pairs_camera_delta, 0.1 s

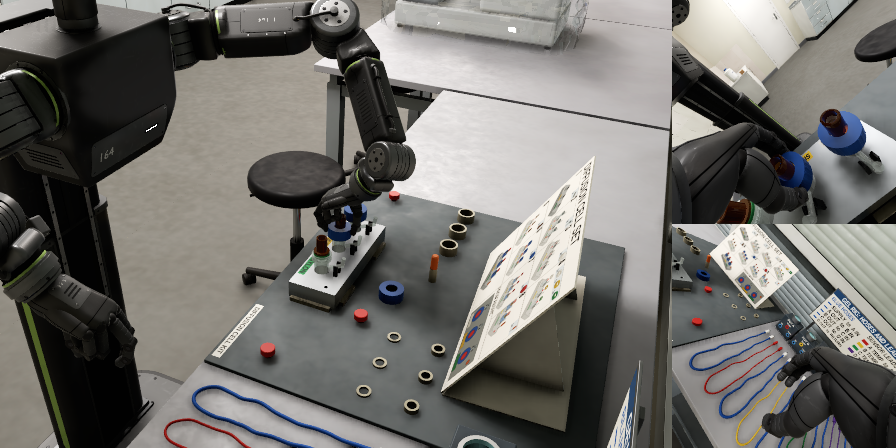R -289 157 810, -2 84 54, 99 10 -12, 42, tips 13 12 105, 20 66 105, 5 67 105, -8 33 55, -18 33 50. L 7 7 1304, -3 84 54, 91 25 -33, 40, tips 16 -13 104, 20 -66 106, 5 -65 105, -8 -36 47, -18 -35 42. Base. Camera 1602, 3 -84 -54

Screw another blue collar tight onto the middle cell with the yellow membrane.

R: position x=+0 y=+0 z=+0 grip=+1 thumb thumb_x=+0 thumb_y=+1 thumb_z=+0 index index_x=+0 index_y=+0 index_z=+0 middle middle_x=+0 middle_y=+0 middle_z=+0 ring ring_x=+0 ring_y=+0 ring_z=-1 little little_x=+0 little_y=+0 little_z=+0 | L: position x=+0 y=+0 z=+0 rotation rx=+0.0 ry=+0.4 rz=+0.2 grip=+1 thumb thumb_x=+0 thumb_y=+1 thumb_z=+0 index index_x=+0 index_y=-1 index_z=+0 middle middle_x=+0 middle_y=-1 middle_z=+0 ring ring_x=+0 ring_y=+0 ring_z=+0 little little_x=+0 little_y=+0 little_z=+0 | base forward=+0 left=+0 turn_left=+0.0
